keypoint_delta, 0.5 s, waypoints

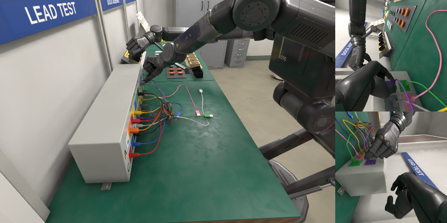R -198 268 864, -77 57 -30, 8 -38 -92, 6, tips 17 32 106, 18 62 108, 6 43 74, -10 40 66, -21 39 59. L -102 335 767, -64 77 1, 11 10 -99, 2, tips 15 -35 124, 17 -59 125, 7 -45 63, -10 -43 56, -22 -41 51. Base. Camera 431, -1 56 83, 100 2 0

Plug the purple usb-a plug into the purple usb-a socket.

R500500500500499496499502504t500499500i500500500m500500500r500500500l500500500 L492501499498499505499499496t505471488i504528487m500500500r500500500l500500500 B500500500
